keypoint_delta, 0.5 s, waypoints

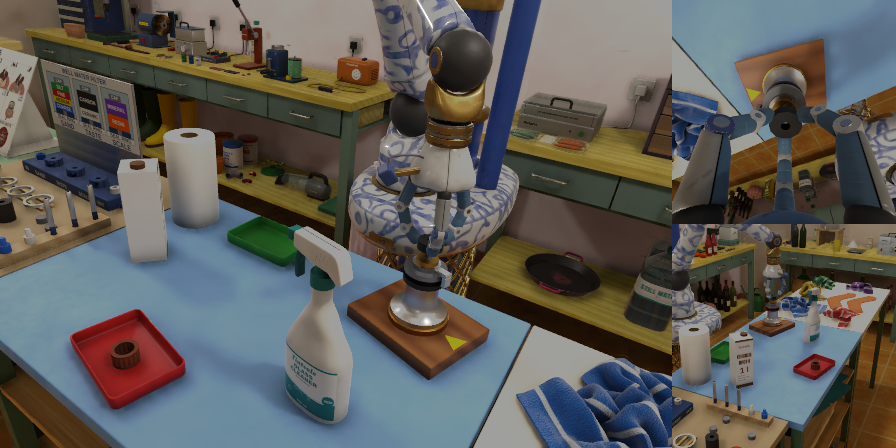R 161 338 607, 1 100 -1, 6 1 100, 31, tips 0 -21 145, 20 13 146, -21 13 146. Base. Camera 502, 3 47 88, 100 -6 0

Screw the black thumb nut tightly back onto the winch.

R499502498502501514500501485t500530482i462477470m539478470 B500500500
